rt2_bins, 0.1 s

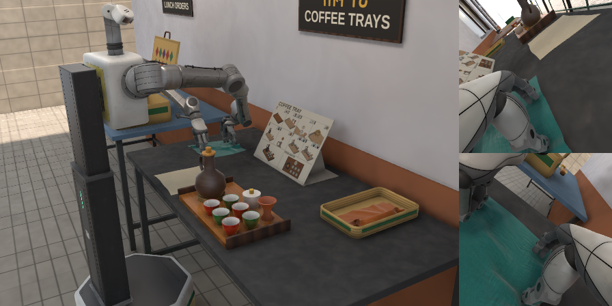R 651 103 17, 0 -3 -100, 12 99 -3, 71, tips 11 7 134, 25 95 136, 7 94 135, -11 43 72. L 485 132 18, 0 -6 -100, 13 99 -6, 71, tips 12 -9 134, 26 -96 135, 7 -96 135, -11 -44 71. Base. Camera -567 -1825 828, 50 79 -36, 84 -55 -4

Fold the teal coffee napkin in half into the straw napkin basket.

0 128 129 128 128 128 128 58 128 128 128 128 128 128 128 128 128 128 128 128 128 129 128 128 128 128 47 128 129 128 128 128 128 128 128 128 128 128 128 128 128 128
